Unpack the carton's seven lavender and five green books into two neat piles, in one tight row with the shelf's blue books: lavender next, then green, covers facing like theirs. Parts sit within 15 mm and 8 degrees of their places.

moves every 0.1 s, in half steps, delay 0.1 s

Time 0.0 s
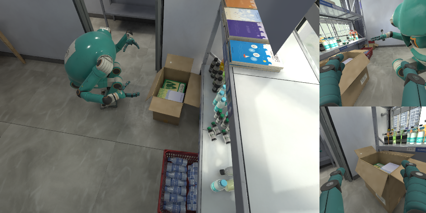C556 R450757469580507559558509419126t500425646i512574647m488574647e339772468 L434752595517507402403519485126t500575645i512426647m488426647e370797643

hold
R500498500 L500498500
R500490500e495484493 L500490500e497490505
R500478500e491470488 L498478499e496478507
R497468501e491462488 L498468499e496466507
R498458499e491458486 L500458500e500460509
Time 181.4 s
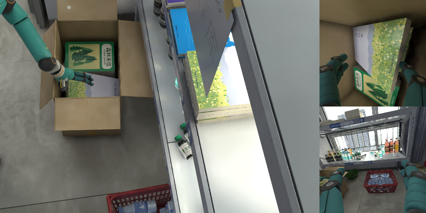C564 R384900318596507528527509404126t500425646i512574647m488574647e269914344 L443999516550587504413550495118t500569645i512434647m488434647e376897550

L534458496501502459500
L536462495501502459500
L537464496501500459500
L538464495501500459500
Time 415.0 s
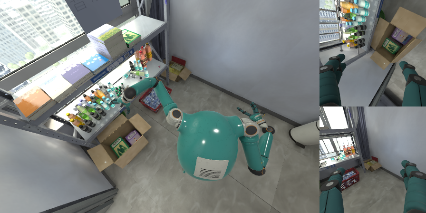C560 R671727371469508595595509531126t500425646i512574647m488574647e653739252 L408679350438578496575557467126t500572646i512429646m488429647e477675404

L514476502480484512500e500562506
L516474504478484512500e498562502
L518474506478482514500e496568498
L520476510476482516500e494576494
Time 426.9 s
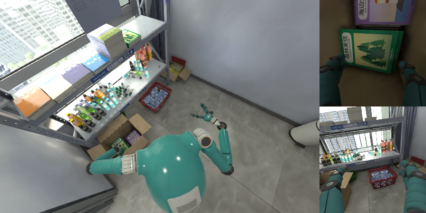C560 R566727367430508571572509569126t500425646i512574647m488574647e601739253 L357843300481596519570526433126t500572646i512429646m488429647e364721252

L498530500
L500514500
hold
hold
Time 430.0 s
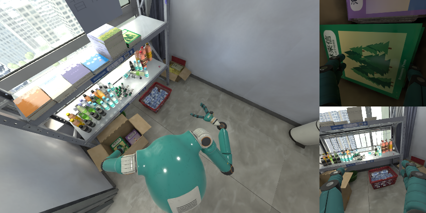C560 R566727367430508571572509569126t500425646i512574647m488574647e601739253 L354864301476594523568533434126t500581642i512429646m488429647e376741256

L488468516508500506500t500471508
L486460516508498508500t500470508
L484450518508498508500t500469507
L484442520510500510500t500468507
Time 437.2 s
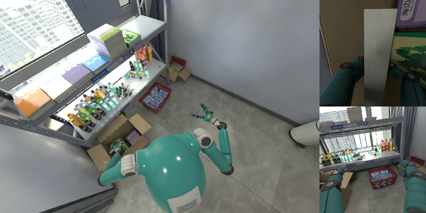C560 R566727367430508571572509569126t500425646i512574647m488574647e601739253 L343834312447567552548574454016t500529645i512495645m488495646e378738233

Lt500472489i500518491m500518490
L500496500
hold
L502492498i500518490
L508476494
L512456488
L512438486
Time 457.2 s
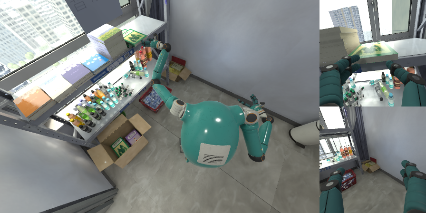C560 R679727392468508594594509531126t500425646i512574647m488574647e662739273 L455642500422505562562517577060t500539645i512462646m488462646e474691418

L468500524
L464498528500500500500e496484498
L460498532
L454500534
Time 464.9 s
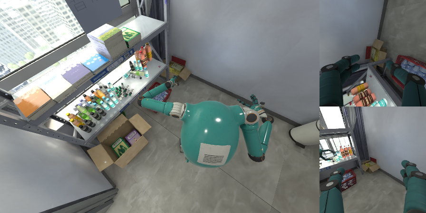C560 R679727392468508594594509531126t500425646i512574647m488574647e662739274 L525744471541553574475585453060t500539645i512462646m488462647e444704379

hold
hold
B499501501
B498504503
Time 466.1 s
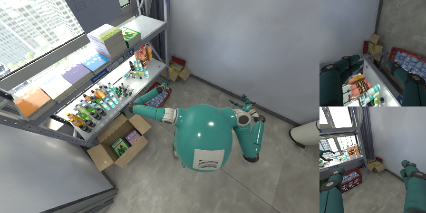C560 R658727392460508591592509539126t500425646i512574647m488574647e651739273 L499744457536554576476584452060t500539645i512462646m488462647e427704363

B479533526
B478534528
B476535529
B476536529
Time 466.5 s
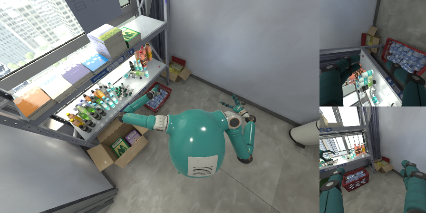C560 R636727390453508588588509546126t500425646i512574647m488574647e640739271 L472745442530554579481584450060t500539645i512462646m488462647e409704343

B476537530
B476537530
B476537530
B476536529
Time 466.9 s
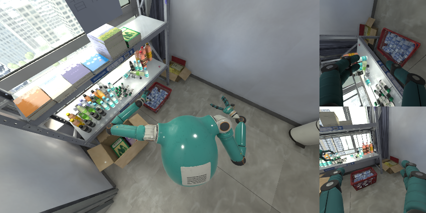C560 R612727386445508583583509554126t500425646i512574647m488574647e627739267 L444745423523554581485584448060t500539645i512462646m488462647e390704318

B477534528
B478532526
B480531525
B482529523
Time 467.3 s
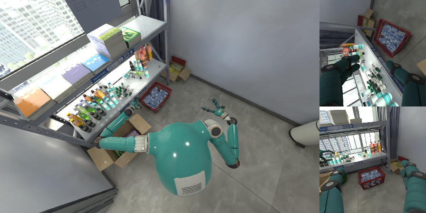C560 R591727380438508578579509561126t500425646i512574647m488574647e615739263 L420744402516554583490584447060t500539645i512462646m488462647e375704293

B483526521
B485522518
B488519515
B490516513
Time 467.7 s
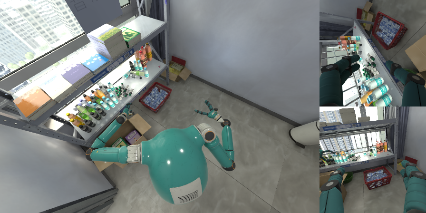C560 R574727374433508574574509566126t500425646i512574647m488574647e605739258 L402744385510554584493584447060t500539645i512462646m488462647e363704270

B492512510
B495508507
B497504503
hold
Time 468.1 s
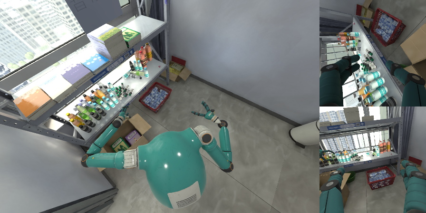C560 R569727372431508572573509568126t500425646i512574647m488574647e602739257 L397744379508554584495584447060t500539645i512462646m488462647e361704263

hold
hold
hold
hold
Le498488502
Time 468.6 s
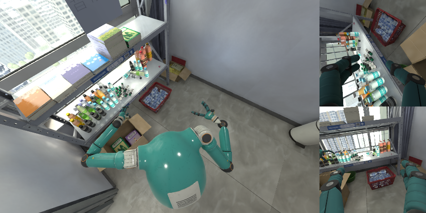C560 R569727372431508572573509568126t500425646i512574647m488574647e602739257 L397744379508554584494584446060t500539645i512462646m488462647e360704263

Le494466506
L498498500e494452512
Le496452514
L498500500e498458514
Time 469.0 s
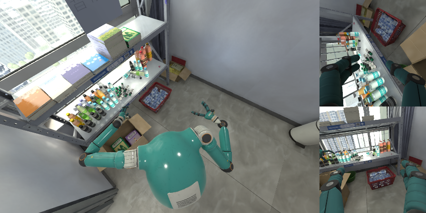C560 R569727372432508572573509568126t500425646i512574647m488574647e602739257 L397744379508554584494584446060t500539645i512462646m488462647e359696265

L498500500e498462510
L498498500500498500500e498466508
Le500468512
Le500468512
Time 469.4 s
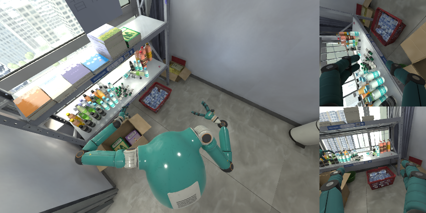C560 R569727372431508572573509568126t500425646i512574647m488574647e602739257 L397744379508554584494584446060t500539645i512462646m488462647e359690267

L498500500502500500500
L498500498e500486502
Le500488500
hold
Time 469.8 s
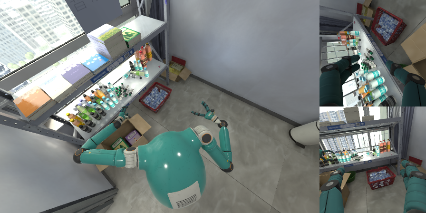C560 R569727372431508572573509568126t500425646i512574647m488574647e602739257 L397745379508554584495584447060t500539645i512462646m488462647e359685268

hold
hold
L484522466492490500500t500506500i500494500m500494500
L468546432482478500500t500514500i500485500m500485500
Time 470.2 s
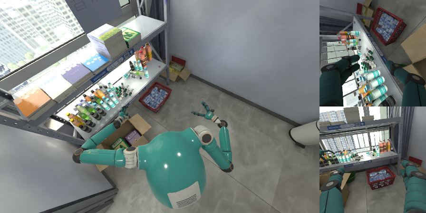C560 R569727372431508572573509568126t500425646i512574647m488574647e602739257 L397745379508554584495584447060t500539645i512462646m488462647e359685268

L460554418480472500500t500522500i500478500m500478500
L460554418480472500500t500524500i500476500m500476500
L460554420480474498500t500517501i500480500m500480500
L460554420482474496500t500510500
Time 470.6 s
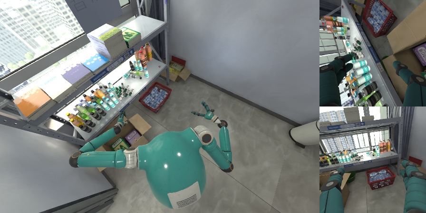C560 R569727372431508572573509568126t500425646i512574647m488574647e602739257 L387757360492567574508575434109t500564646i512438647m488438647e360678261

L460554420482474496500t500507500
L460554420480474496500t500505499
L460554422480472496500t500502500
L460554420480472494500
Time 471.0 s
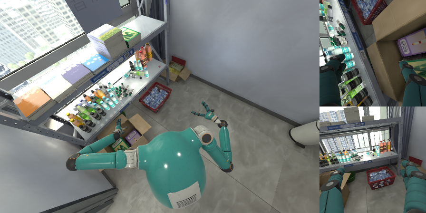C560 R569727371431508572573509568126t500425646i512574647m488574647e602739257 L380768344482576563522565428126t500573646i512429647m488429647e361675258

L460554420482474492500t500499500
L460556420482474492500
L460556420482474492500
L458554420482474490500
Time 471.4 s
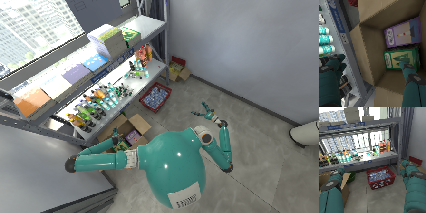C560 R569727371431508572573509568126t500425646i512574647m488574647e602739257 L371781326475585547540553426126t500572646i512429647m488429647e361674256

L458554422484474488500
L460556422484474488500
L464560430486476490500
L468566444488480490500
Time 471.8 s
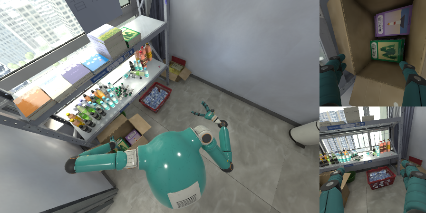C560 R569727371431508572573509568126t500425646i512574647m488574647e602739257 L361793308475592530559539430126t500572646i512429647m488429647e361675255

L480578462492488492500
L490586480494494496500
L496592494496498496500
L496596500496500498500e502592512
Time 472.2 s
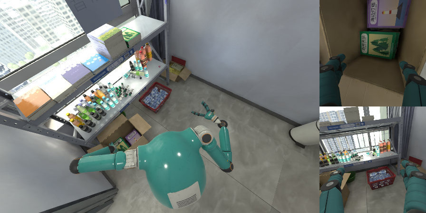C560 R569727371431508572573509568126t500425646i512574647m488574647e602739257 L357810299478595522568531434126t500572646i512429647m488429647e360687255

L498598502496500498500e506588518
L500598502e512588518
L500596500498500498500
L498594502498500498500
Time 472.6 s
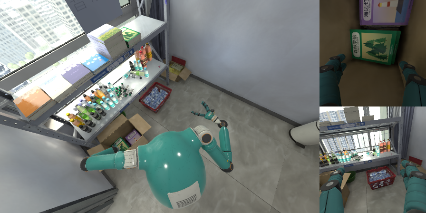C560 R569727372431508572573509568126t500425646i512574647m488574647e602739257 L356832299480596519569528433126t500572646i512429647m488429647e361707258

L498586502498500498500
L500574502
L498550502498500500500
L500530500
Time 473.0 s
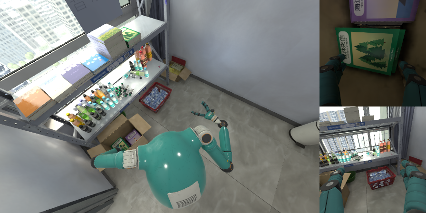C560 R569727372431508572573509568126t500425646i512574647m488574647e602739257 L356851299481597518570526433126t500572646i512429647m488429647e367724262

L500514500
hold
L498500500
hold
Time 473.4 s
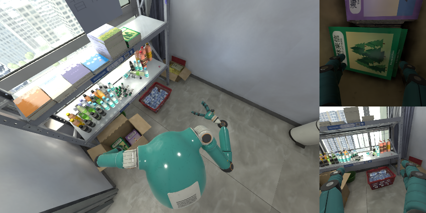C560 R569727371431508572573509568126t500425646i512574647m488574647e602739257 L356856299481597517570526433126t500572646i512429647m488429647e369728263

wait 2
Li500489496m500488495
Li500482492m500480491
Li500480490m500480490
Li500481488m500481488
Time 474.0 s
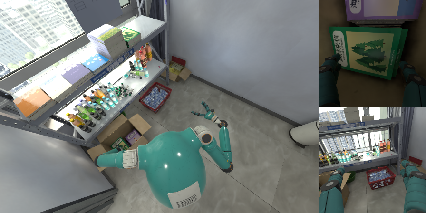C560 R569727372431508572573509568126t500425646i512574647m488574647e602739257 L356856299481597517570526433126t500572646i512417642m488415641e369728263

Li500486490m500485489
Li500489492m500489491
hold
Li500496497
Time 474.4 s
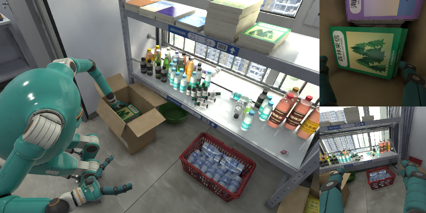C542 R460679345578508562561509422126t500425646i512574647m488574647e343691322 L406808563519597517427526436126t500572646i512399630m488398629e369680554

hold
Li500499499
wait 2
L491512493496500502500
L481526488495500506500
L479532486495502506500
